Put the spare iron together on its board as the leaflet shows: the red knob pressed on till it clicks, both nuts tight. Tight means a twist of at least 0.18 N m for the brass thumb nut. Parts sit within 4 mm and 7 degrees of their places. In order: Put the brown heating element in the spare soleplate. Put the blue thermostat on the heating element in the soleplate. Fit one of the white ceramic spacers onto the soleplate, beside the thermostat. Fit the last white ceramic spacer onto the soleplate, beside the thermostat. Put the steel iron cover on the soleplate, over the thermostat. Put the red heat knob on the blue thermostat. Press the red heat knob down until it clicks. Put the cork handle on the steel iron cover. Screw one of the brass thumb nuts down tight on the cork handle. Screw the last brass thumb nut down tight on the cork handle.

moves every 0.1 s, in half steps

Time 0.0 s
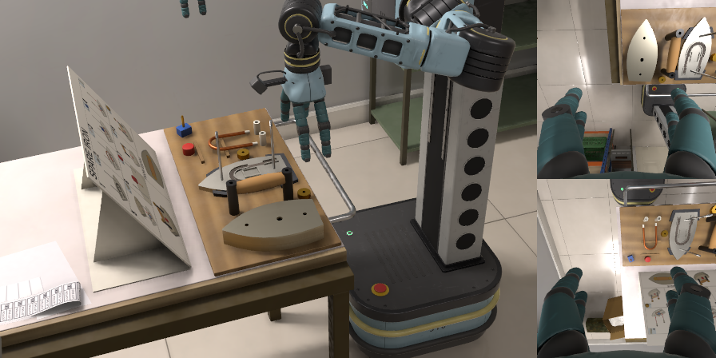C537 R445678656500600500526500403112t519434631i519566631m481566631r481434631e489637718 L504695542500600500474500597112t519566631i519434631m481434631r481566631e578661540

R501500502 L501498502
B499503502
B498512506
R504498501 B496524511
B494536517
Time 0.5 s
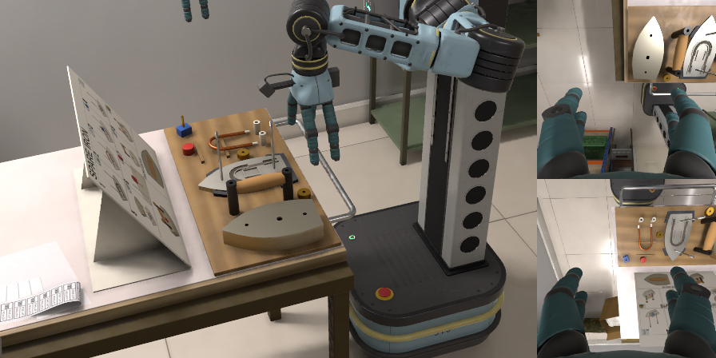C537 R446679651500600500527500404112t519434631i519566631m481566631r481434631e490637712 L507694539500600500473501596112t519566631i519434631m481434631r481566631e581661536

B492545522
B491553526
B490558528
B489560529
B489560529
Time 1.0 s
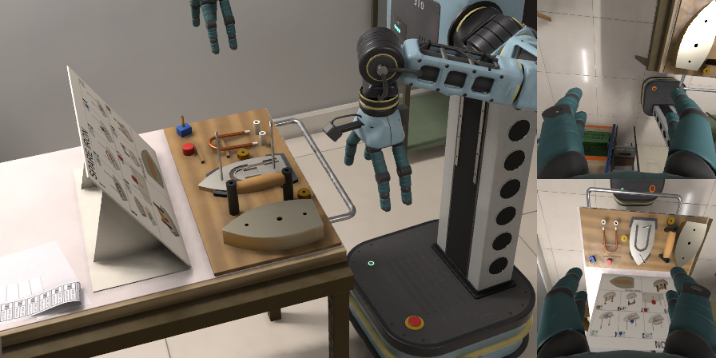C537 R463678609500600500537500407112t519434631i519566631m481566631r481434631e498637679 L535695503500600500463500593112t519566631i519434631m481434631r481566631e605661512

B489557528
B490551525
B492543521
B495534516
B497523511
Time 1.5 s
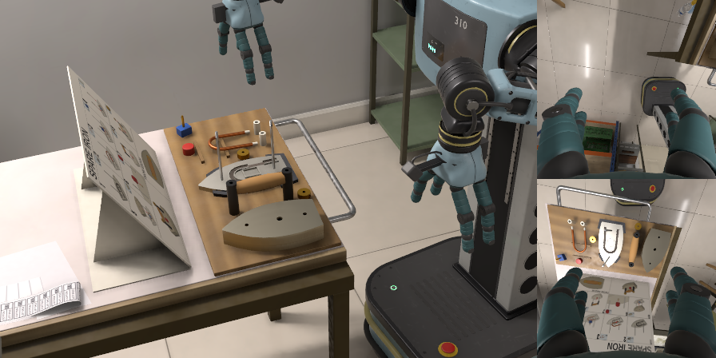C537 R478678580500600501544500410112t519434631i519566631m481566631r481434631e509637651 L558695480500600500456500590112t519566631i519434631m481434631r481566631e629660492

hold
hold
hold
hold
hold
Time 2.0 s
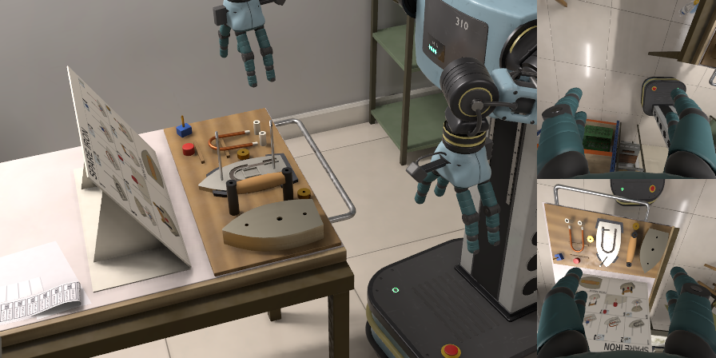C537 R478679579500600500544500410112t519434631i519566631m481566631r481434631e510637648 L559694480500600500456500590112t519566631i519434631m481434631r481566631e632660491

hold
hold
hold
hold
hold
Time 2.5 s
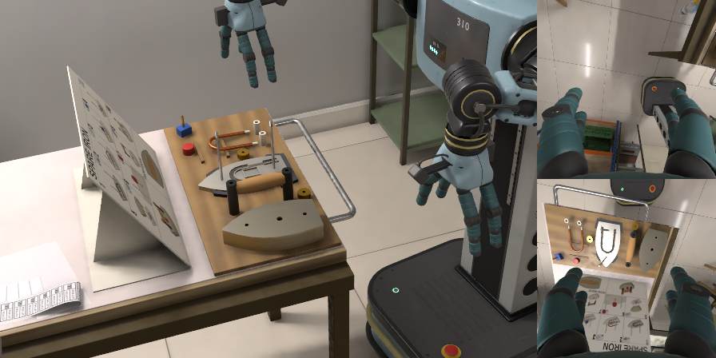C537 R479678579500600500544500410112t519434631i519566631m481566631r481434631e510637648 L559695479500600500456500590112t519566631i519434631m481434631r481566631e632661491

hold
R499496510
R494498523t500506500i500494500m500494500r500506500
R487516542t500512500i500488500m500488500r500512500
R480542559499502502500t500511500
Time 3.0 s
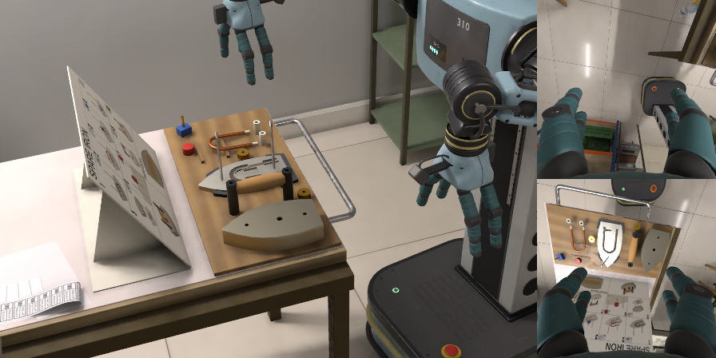C537 R478679582500600500544500410099t519443631i519558632m481558632r481442632e509637650 L559695479500600500456500590112t519566631i519434631m481434631r481566631e632661491

R474570574497504503500t500511500i500489500m500489500r500511500
R469592583t500511500i500489500m500489500r500511500
R468604589497504505500t500511500i500489500m500489500r500511500
R470610589498504506500t500503500i500494500m500494500r500506500
R470612589498504506500t500518498i500471497m500471497r500529497
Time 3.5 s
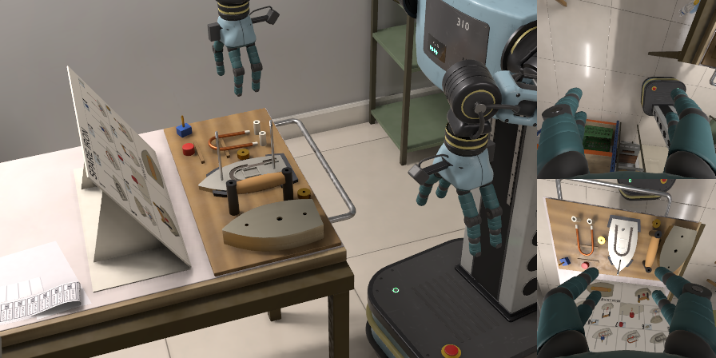C537 R472697597497600499542500409072t519456631i519544632m481544632r481456632e505642666 L559695479500600500456500590112t519566631i519434631m481434631r481566631e632661491

R470612589498506506500t500505500i500493500m500493500r500507500
R470614589497506505500t500522496i500468492m500468492r500532492
R470614589497506505500t500493500i500511500m500511500r500489500
R470614589497504505500
R470614587498504506500
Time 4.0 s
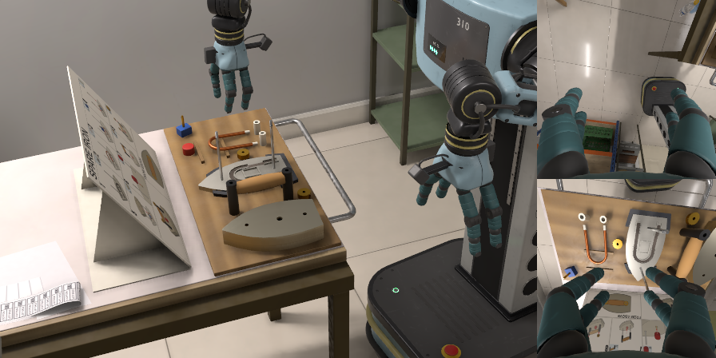C537 R466718613493600497539500408059t519461631i519536631m481536631r481464631e504651682 L559695479500600500456500590112t519566631i519434631m481434631r481566631e632661491

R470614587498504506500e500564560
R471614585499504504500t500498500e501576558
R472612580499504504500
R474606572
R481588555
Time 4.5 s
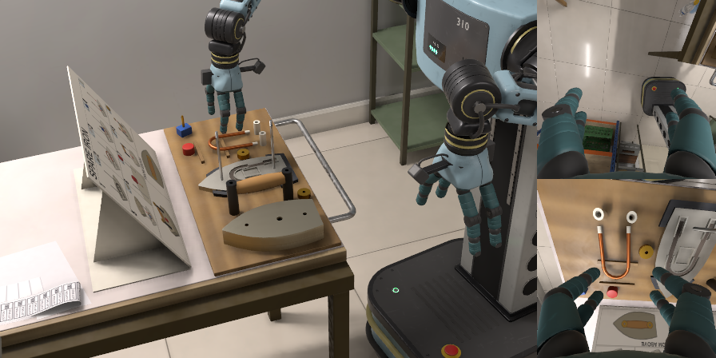C537 R461738627491600496537500407067t519458631i519542631m481542631r481458631e504664692 L559695479500600500456500590112t519566631i519434631m481434631r481566631e632661491

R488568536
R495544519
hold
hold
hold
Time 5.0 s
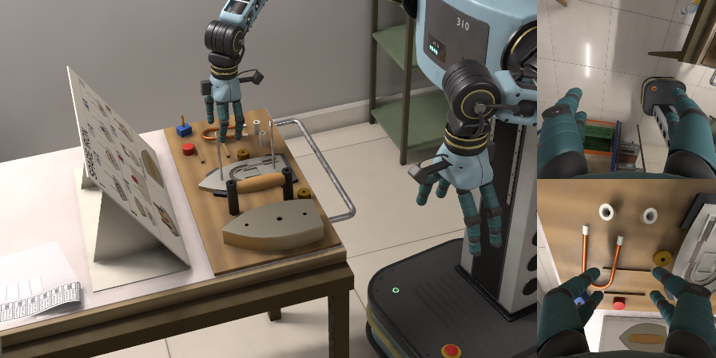C537 R459747631491599496536500407068t519458631i519542631m481542631r481458631e504667694 L559695479500600500456500590112t519566631i519434631m481434631r481566631e632661491

hold
R501498502
R501496502
R501486502
R501474504500502500500
R498468514502506494500
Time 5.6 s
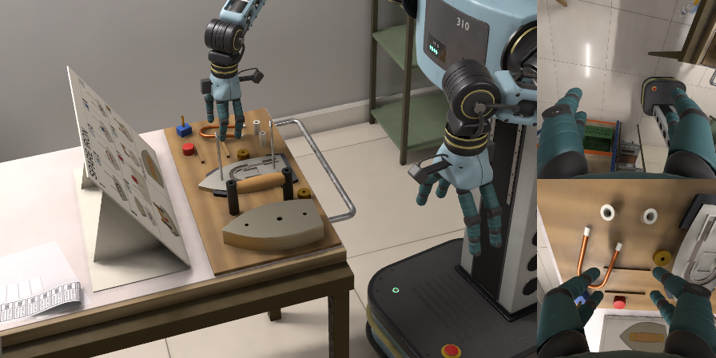C537 R459746631490599496536500407068t519458631i519542631m481542631r481458631e505667694 L559695479500600500456500590112t519566631i519434631m481434631r481566631e632661491

R494472523503512490500
R492488531504516485500
R490504530504518485500
R493520525504514486500
R497528518
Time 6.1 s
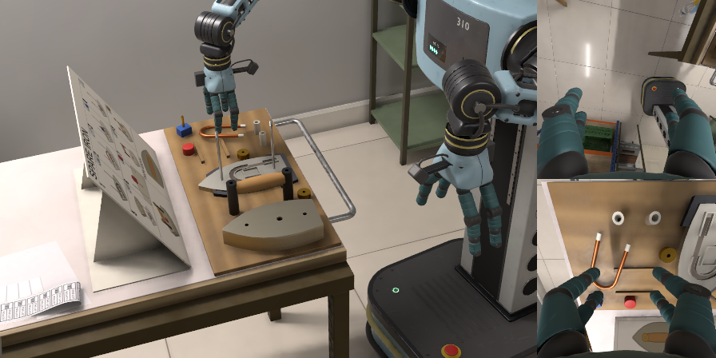C537 R458744636498600499528499404068t519458631i519542631m481542631r481458631e505667694 L559695479500600500456500590112t519566631i519434631m481434631r481566631e632661491

R499524510
hold
hold
hold
hold
R501486502
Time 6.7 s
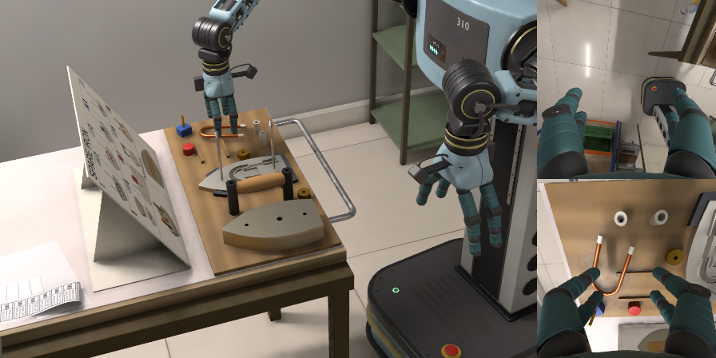C537 R458747637500600499526499403068t519458631i519542631m481542631r481458631e504668694 L559695479500600500456500590112t519566631i519434631m481434631r481566631e632661491

R500472506500504500500
R499466512500512500500
R497470520500522500500
R496482524500532500500
R495494528500540500500
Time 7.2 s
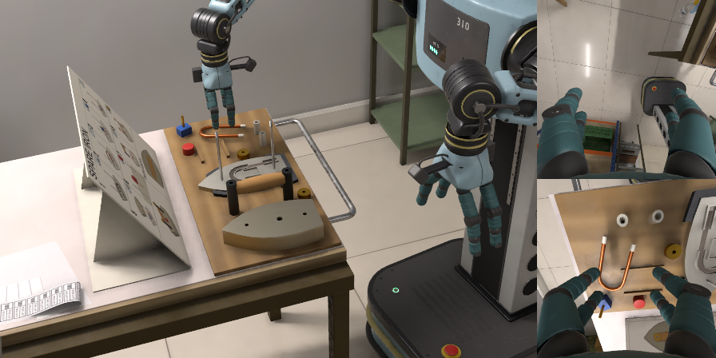C537 R457742639500600499518499402068t519458631i519542631m481542631r481458631e506667696 L559695479500600500456500590112t519566631i519434631m481434631r481566631e632661491

R495506528500540500500
R495514528500538500500
R496524522500528500500
R498530516
R497524510
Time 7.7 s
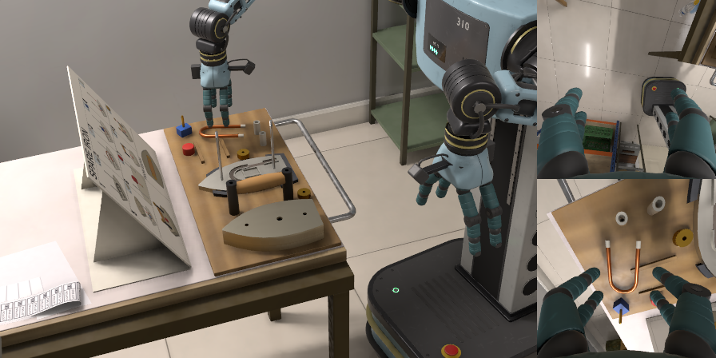C537 R456745644500600499496499400068t519458631i519542631m481542631r481458631e506669698 L559695479500600500456500590112t519566631i519434631m481434631r481566631e632661491

hold
R501506502
hold
hold
hold
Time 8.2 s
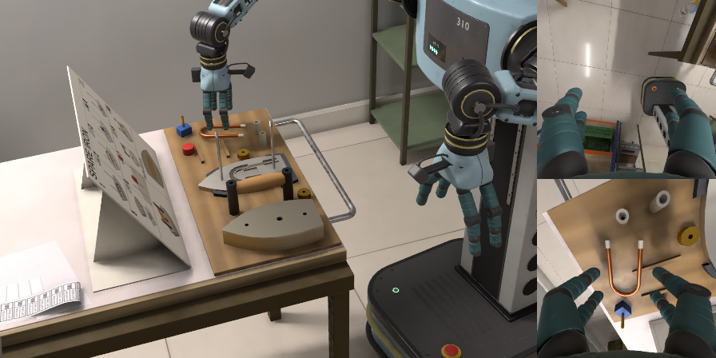C537 R456747644500600499495499400068t519458631i519542631m481542631r481458631e506669698 L559695479500600500456500590112t519566631i519434631m481434631r481566631e632661491

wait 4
R501498502
hold
hold
R503502497t500512500i500488500m500488500r500512500
R503506490
R502510486t500512500i500488500m500488500r500512500
R502510484t500512500i500488500m500488500r500512500
R500512484t500512500i500488500m500488500r500512500
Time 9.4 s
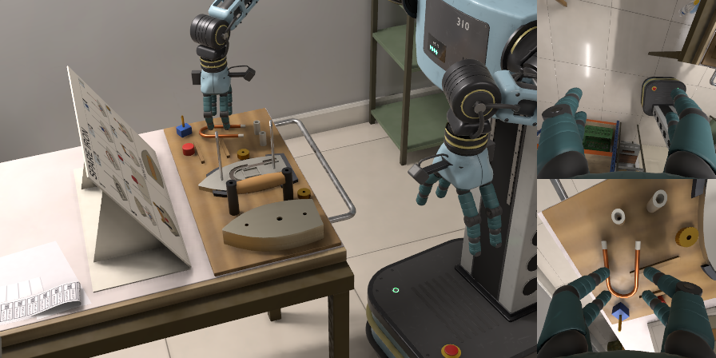C537 R456748643500600500495500400040t519473631i519529631m481529631r481471631e506669697 L559695479500600500456500590112t519566631i519434631m481434631r481566631e632661491

R502512484t500505499i500492498m500492498r500508498
R502512486502500501500t500517494i500472489m500472489r500528489
R502512486t500506498i500490497m500490497r500510497
R501514488t500519492i500473487m500473487r500527487
R501516490t500493503i500511505m500511505r500489505
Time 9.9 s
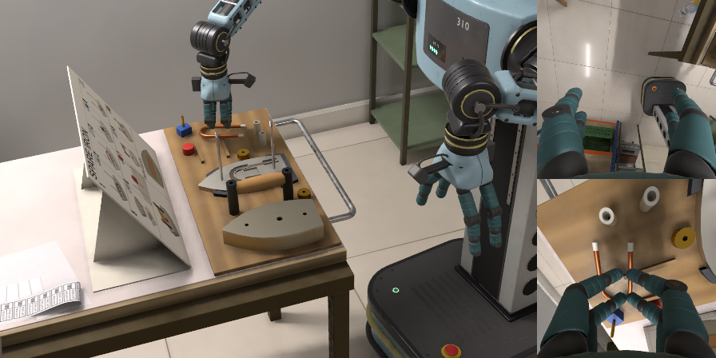C537 R456751640500600500495500400000t519490627i519505625m481506626r481494626e504670694 L559695479500600500456500590112t519566631i519434631m481434631r481566631e632661491

R500516492t500491504
R501518496m500512505r500488505
R502518499
R502520501
R502518501
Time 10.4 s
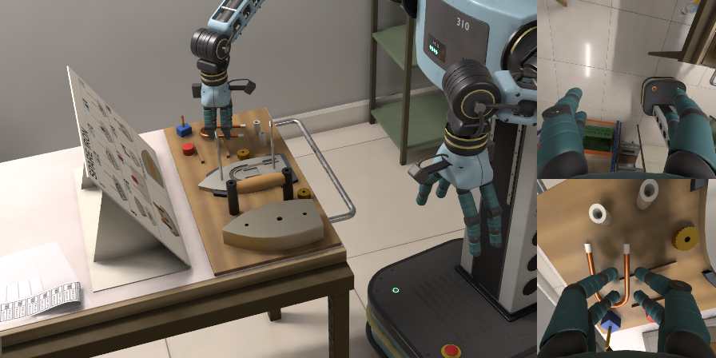C537 R456754639500600501495501400020t519482631i519518631m481518631r481482631e503671692 L559695479500600500456500590112t519566631i519434631m481434631r481566631e632661491

R502518501
R502514501
hold
hold
hold
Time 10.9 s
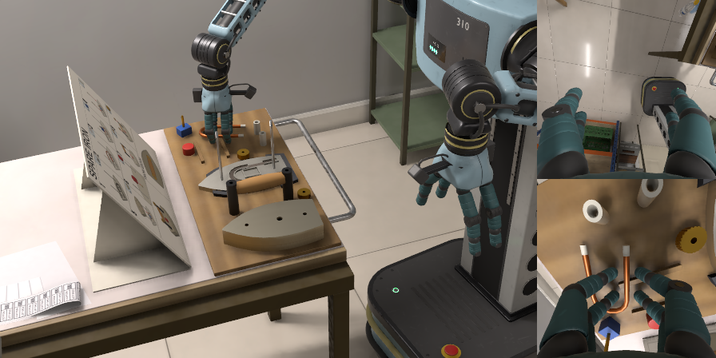C537 R456757639500600500495500400021t519481631i519518631m481518631r481482631e503672692 L559695479500600500456500590112t519566631i519434631m481434631r481566631e632661491

hold
R499500502
R500502500t500504500i500495500m500495500r500505500
R500504500
Rt500505500i500495500m500495500r500505500
Rt500505500i500495500m500495500r500505500
Rt500505500i500495500m500495500r500505500
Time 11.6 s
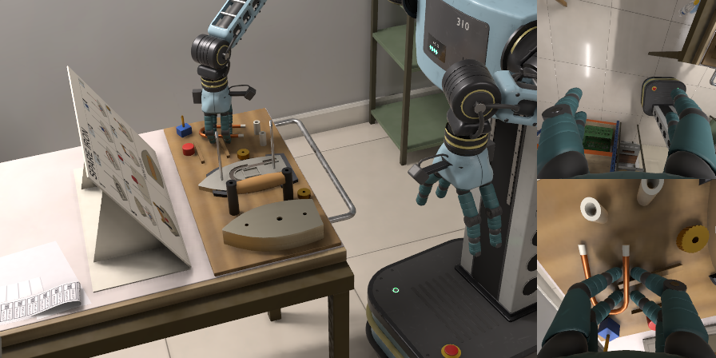C537 R456758638500600500495500400008t519488631i519512631m481512631r481488631e502672691 L559695479500600500456500590112t519566631i519434631m481434631r481566631e632661491

Rt500505500i500495500m500495500r500505500
Rt500505500i500495500m500497500r500505500
Rt500503499i500495498m500494498r500505498
Rt500507496i500487493m500486493r500514493
Rt500512493i500479488m500478488r500521488
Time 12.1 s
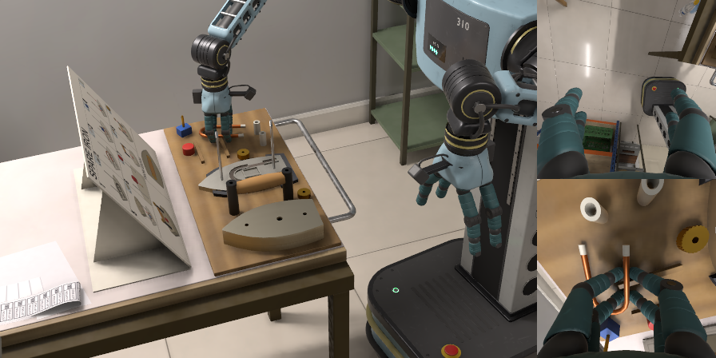C537 R456758638500600500495500400003t519491631i519510631m481510631r481491631e502672691 L559695479500600500456500590112t519566631i519434631m481434631r481566631e632661491

Rt500513493i500479488m500478488r500521488
Ri500480489
Rt500510495r500517490
hold
Rt500500503i500500503m500499502r500501502
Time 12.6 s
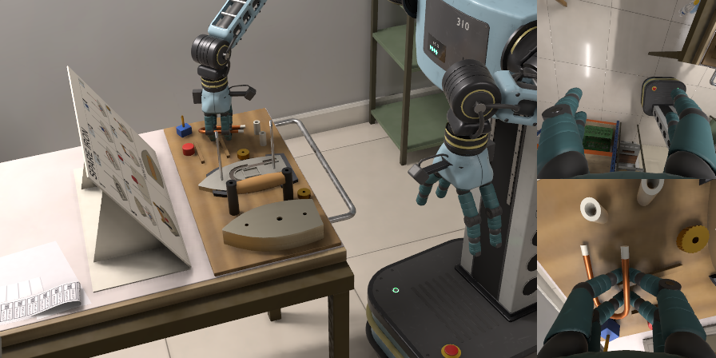C537 R456758638500600500495500400000t519494629i519505629m481505629r481495629e502672691 L559695479500600500456500590112t519566631i519434631m481434631r481566631e632661491

hold
Rt500502501
Rt500505498i500494497m500493497r500507497
R501498502t500511495i500484492m500484492r500516492
R502490507t500515492i500477487m500476487r500523487
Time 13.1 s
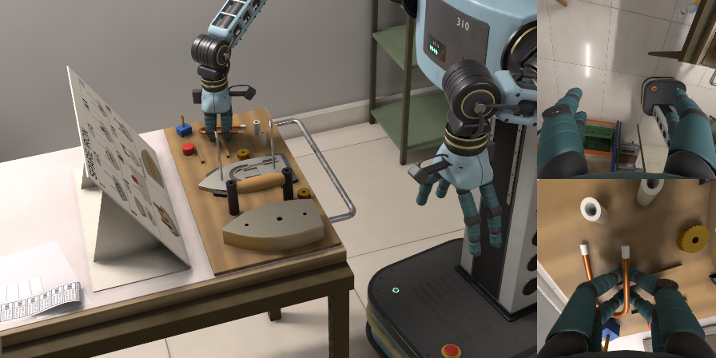C537 R456758638500600500495500400000t519495631i519505631m481505631r481495631e502672691 L559695479500600500456500590112t519566631i519434631m481434631r481566631e632661491

R503482513t500515492i500478487m500476486r500523486
R502474517m500478487r500522487
R501470519
R501472521
R502474523
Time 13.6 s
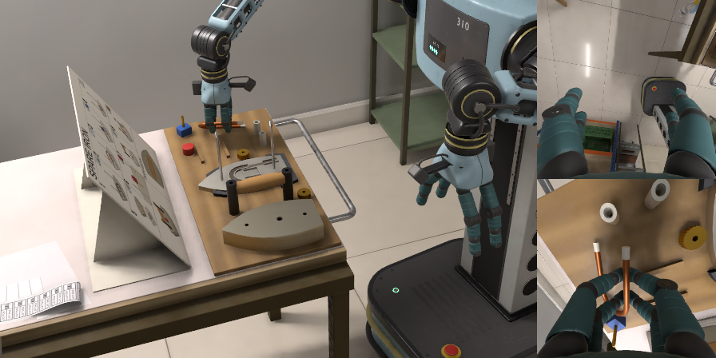C537 R456753642500600500495500400000t519496630i519504631m481504631r481496631e504671694 L559695479500600500456500590112t519566631i519434631m481434631r481566631e632661491

R501478525
R501482527
R501484527
R501484525
R501482521
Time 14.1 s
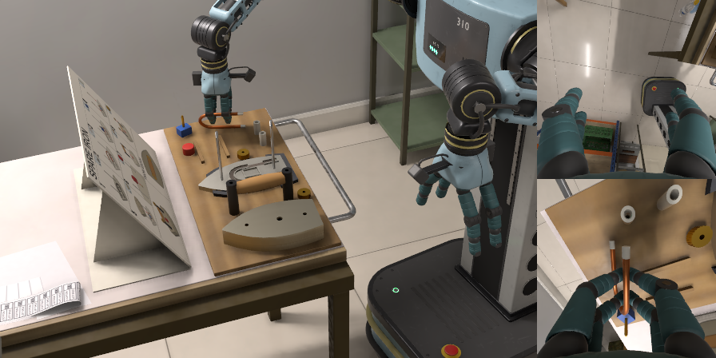C537 R456750646500600500495500400000t519496630i519504631m481504631r481496631e506671698 L559695479500600500456500590112t519566631i519434631m481434631r481566631e632661491

R500480515
R500478508500496500500
R498478499500492500500
R497482489500484500500
R497486481500480500500
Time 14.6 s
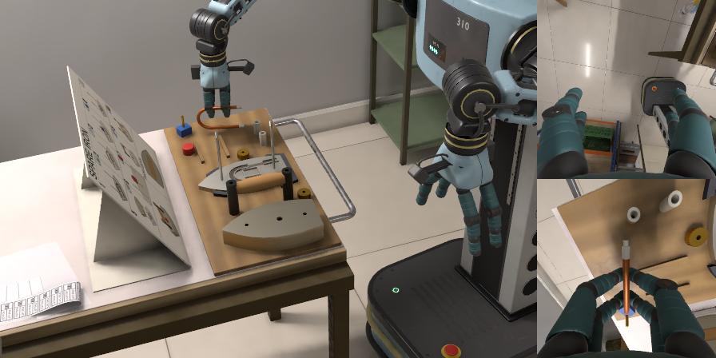C537 R455746647500600500499500400000t519496630i519504631m481504631r481496631e507670699 L559695479500600500456500590112t519566631i519434631m481434631r481566631e632661491

R496492476500474500500
R497494472500472500500
R497496472500470500500
R497498472500470500500
R497498472500474500500
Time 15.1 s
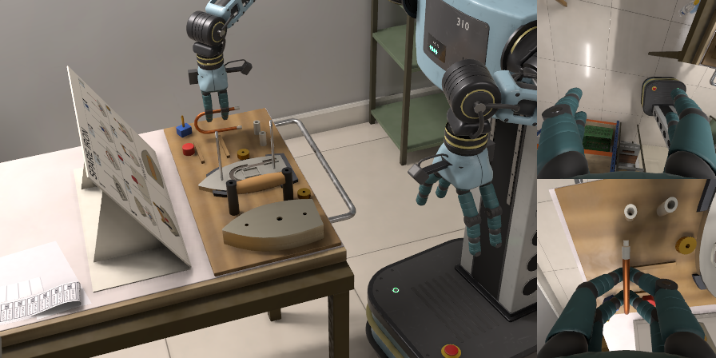C537 R454746641500600500518500402000t519496630i519504631m481504631r481496631e505669696 L559695479500600500456500590112t519566631i519434631m481434631r481566631e632661491

R499498473500476500500
R499498481
hold
hold
hold
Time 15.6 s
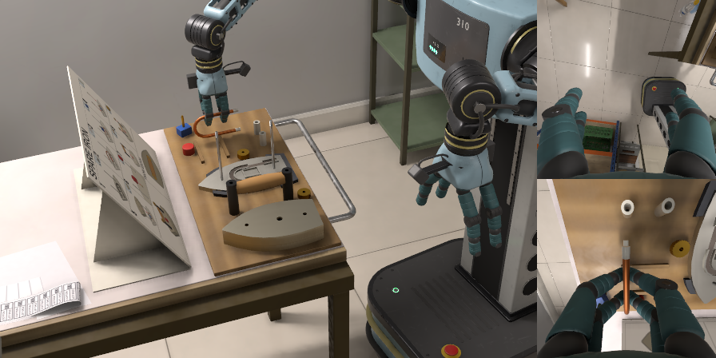C537 R454746638500600501526500403000t519496630i519504631m481504631r481496631e504669693 L559695479500600500456500590112t519566631i519434631m481434631r481566631e632661491

hold
hold
hold
R500504500
R501508498
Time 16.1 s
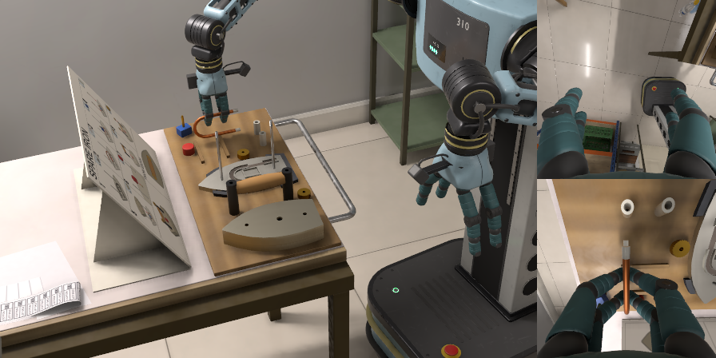C537 R454746638500600500526500403000t519496630i519504631m481504631r481496631e504669693 L559695479500600500456500590112t519566631i519434631m481434631r481566631e632661491

R502512492
R506512487
R508510479
R509506475
R510508472
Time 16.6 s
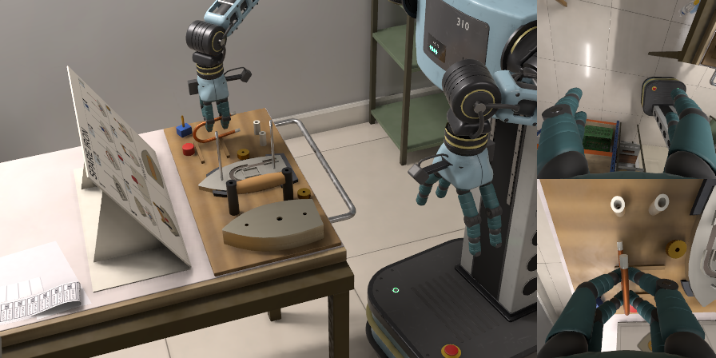C537 R454748635500600501526501403000t519495630i519505631m481504631r481496631e502670691 L559695479500600500456500590112t519566631i519434631m481434631r481566631e632661491

R510510472
R512514470
R512516472
R511520474
R509520475
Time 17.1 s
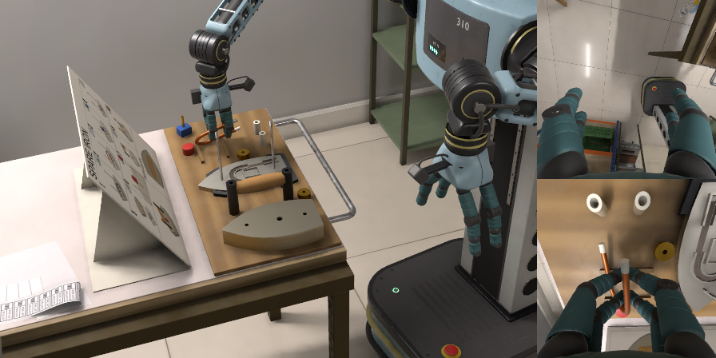C537 R456751629500600501526501403000t519495630i519505631m481505631r481495631e501671687 L559695479500600500456500590112t519566631i519434631m481434631r481566631e632661491

R508522479
R507522483
R506522485
R505520489t500511494i500481489m500481489r500518489
R505518491t500504498i500491496m500491496r500509496
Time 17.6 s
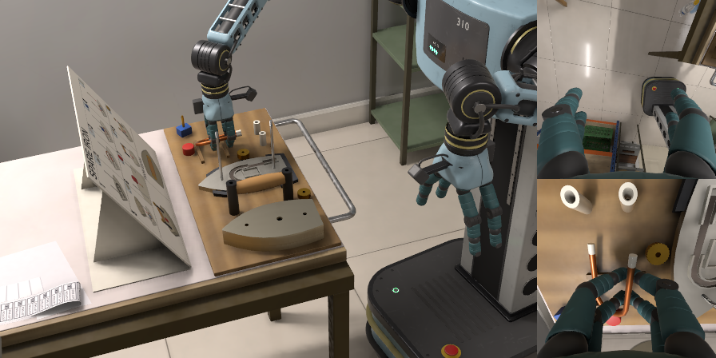C537 R457755626500600501526501403000t519495631i519505631m481504631r481495631e499672684 L559695479500600500456500590112t519566631i519434631m481434631r481566631e632661491

R504516493t500501499i500497498m500496498r500504498
Rt500497500i500501499m500502499r500498499
R502506499t500490500i500509500m500510500r500490500
Rt500486500i500514500m500515500r500485500
R502500501
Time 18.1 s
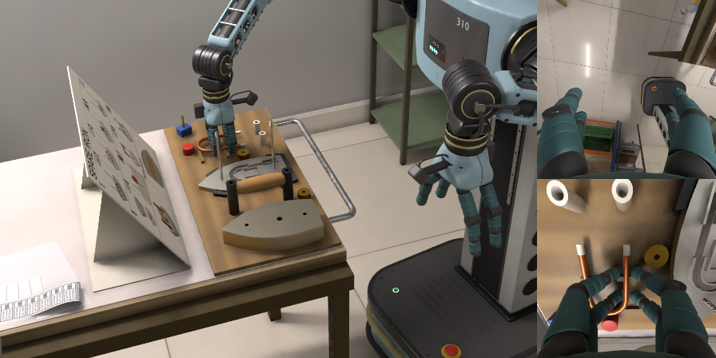C537 R457757625500600501526501403011t519485631i519513631m481513631r481487631e499673683 L559695479500600500456500590112t519566631i519434631m481434631r481566631e632661491

Rm500508500r500492500
Ri500503500r500497500
Rt500500501m500500499
Rt500493500i500507500m500507500r500493500
R501488502t500482500i500519500m500518500r500482500
R501478502t500476500i500524500m500524500r500476500
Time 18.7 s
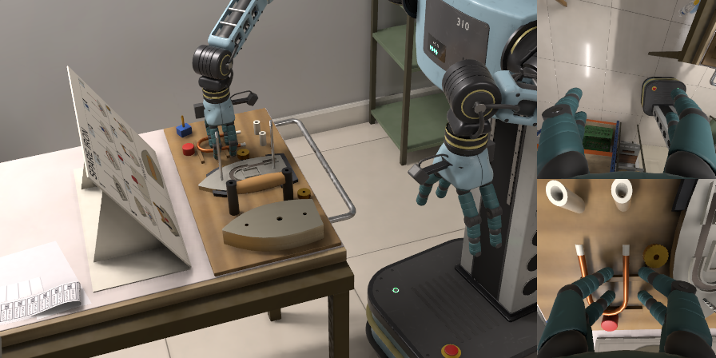C537 R457757625500600500526500403031t519476631i519523631m481524631r481476631e499673683 L559695479500600500456500590112t519566631i519434631m481434631r481566631e632661491

R501468504
R500466508t500492499r500490499e504482507
R497470512
R495476517
R492482521
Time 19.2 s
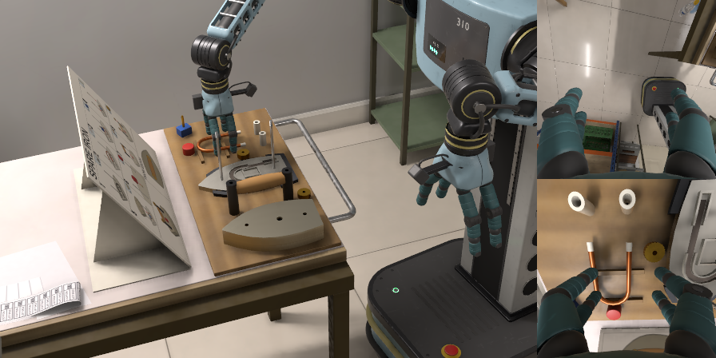C537 R457751626500600500526500403073t519455631i519545631m481545631r481455631e500670685 L559695479500600500456500590112t519566631i519434631m481434631r481566631e632661491

R493486525
R493488527
R493490525
R495492517
hold
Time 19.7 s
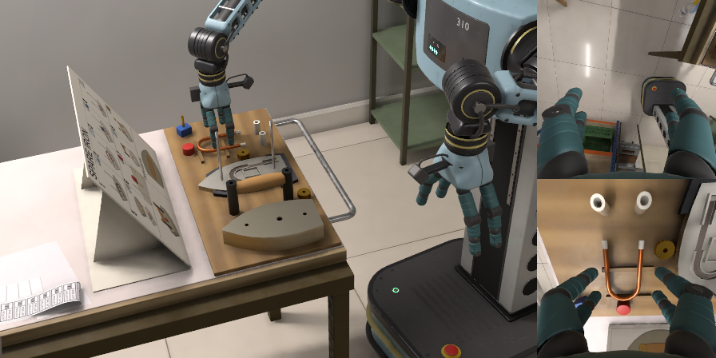C537 R455749631500600500526500403073t519455631i519545631m481545631r481455631e501670688 L559695479500600500456500590112t519566631i519434631m481434631r481566631e632661491

hold
hold
R501498502
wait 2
R503510505498502501500
R507522506
R507532506
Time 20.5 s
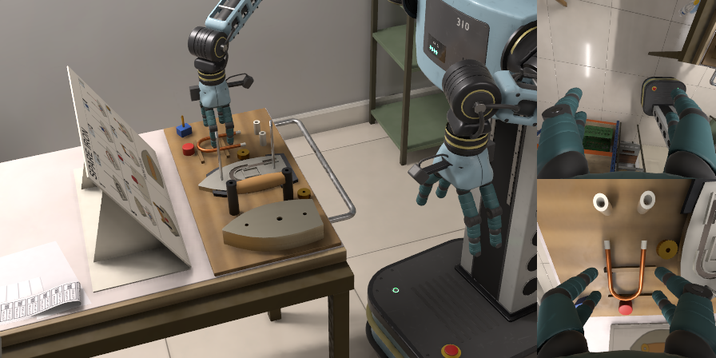C537 R455750632500600500525500403073t519455631i519545631m481545631r481455631e501670688 L559695479500600500456500590112t519566631i519434631m481434631r481566631e632661491

R505538505
R503536503
R501530502
hold
hold
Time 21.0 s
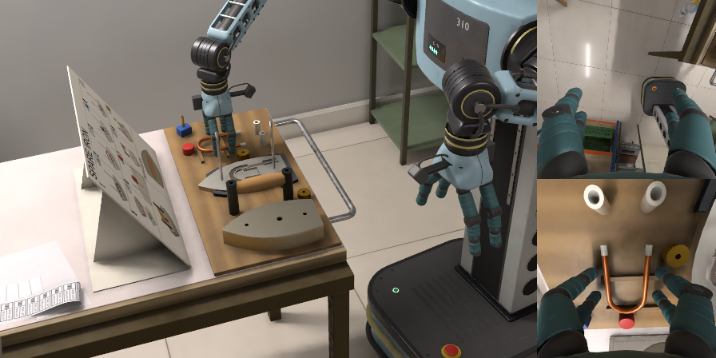C537 R456756632500600500525500403073t519455631i519545631m481545631r481455631e501673688 L559695479500600500456500590112t519566631i519434631m481434631r481566631e632661491

hold
Rt500507500i500494500m500494500r500507500
R502500501t500513500i500488500m500488500r500513500
Rt500513500i500488500m500488500
Rt500505500i500489500m500489500r500510500
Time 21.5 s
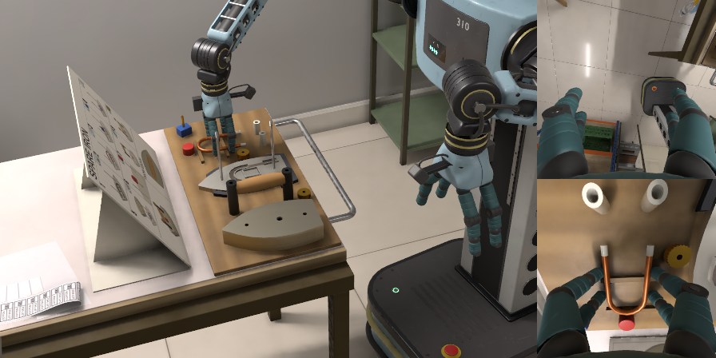C537 R456757632499600499525500403058t519464631i519539631m481538631r481463631e501673688 L559695479500600500456500590112t519566631i519434631m481434631r481566631e632661491

Rt500502500i500496500m500497500r500503500
Rt500507500i500489499m500490499r500510499
Rt500512498i500483497m500484497r500517497
Rt500512498i500482497m500482497r500518497
Ri500482497
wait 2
R499492502
R501482502
R499474502
R502470501
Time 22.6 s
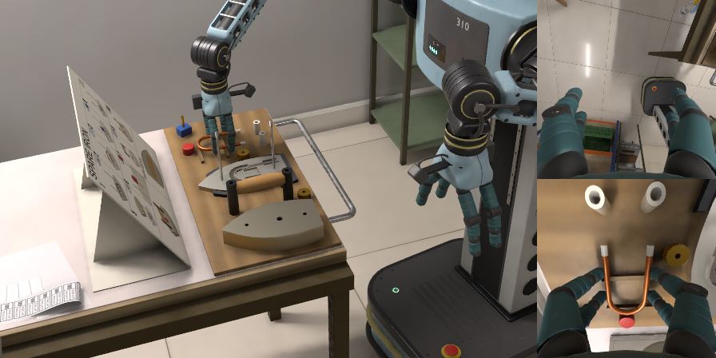C537 R456755632499600499525500403057t519465631i519538631m481537631r481464631e501672688 L559695479500600500456500590112t519566631i519434631m481434631r481566631e632661491

R502478501
hold
hold
hold
hold
R502478501
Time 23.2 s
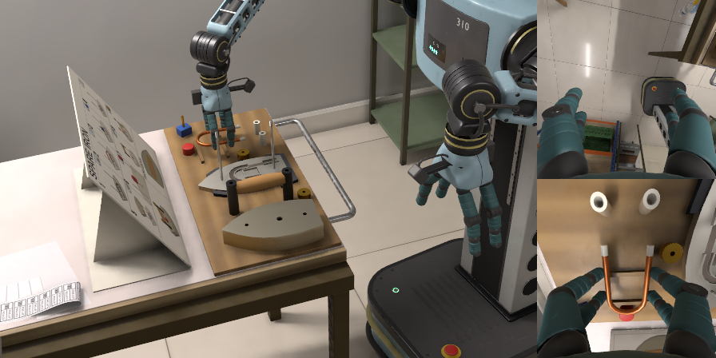C537 R456753632499600499525500403057t519465631i519538631m481537631r481464631e501671689 L559695479500600500456500590112t519566631i519434631m481434631r481566631e632661491

R506454500
R520420493
R539398486e514460518
R567392473
R592396458500498500500
